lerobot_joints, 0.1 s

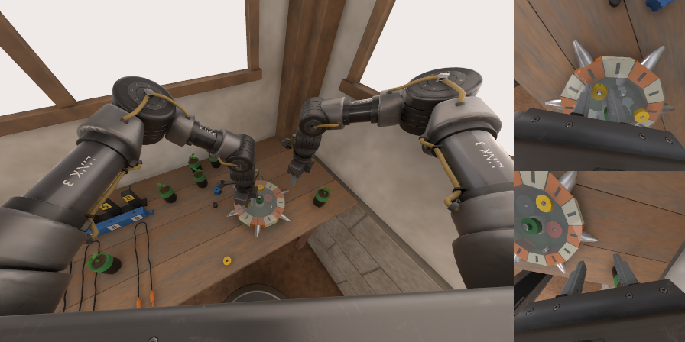R joints 97 21 -116 94 -66 5 112, 541 -182 972, 0 0 -100, 77 -63 0, 50. L joints 96 -4 -128 93 -51 4 -101, 473 22 907, 0 0 -100, 95 -30 0, 27. Torso joints 831. Base. Head -3 50. Camera 127 -3 1522, 64 -3 -77, -5 -100 0
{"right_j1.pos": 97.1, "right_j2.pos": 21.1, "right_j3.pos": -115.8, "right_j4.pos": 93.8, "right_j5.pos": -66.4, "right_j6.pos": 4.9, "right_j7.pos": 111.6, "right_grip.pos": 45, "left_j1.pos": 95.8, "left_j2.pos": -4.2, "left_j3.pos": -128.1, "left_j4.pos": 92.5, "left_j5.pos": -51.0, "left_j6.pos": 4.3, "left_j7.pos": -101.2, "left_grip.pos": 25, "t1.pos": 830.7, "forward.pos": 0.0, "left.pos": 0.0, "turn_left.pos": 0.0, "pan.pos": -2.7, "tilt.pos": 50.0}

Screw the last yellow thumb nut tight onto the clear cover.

{"right_j1.pos": 97.1, "right_j2.pos": 21.1, "right_j3.pos": -115.9, "right_j4.pos": 93.7, "right_j5.pos": -66.4, "right_j6.pos": 4.9, "right_j7.pos": 111.5, "right_grip.pos": 45, "left_j1.pos": 95.8, "left_j2.pos": -4.3, "left_j3.pos": -128.3, "left_j4.pos": 92.4, "left_j5.pos": -50.9, "left_j6.pos": 4.4, "left_j7.pos": -101.8, "left_grip.pos": 0, "t1.pos": 830.8, "forward.pos": 0.0, "left.pos": 0.0, "turn_left.pos": 0.0, "pan.pos": -2.6, "tilt.pos": 50.0}
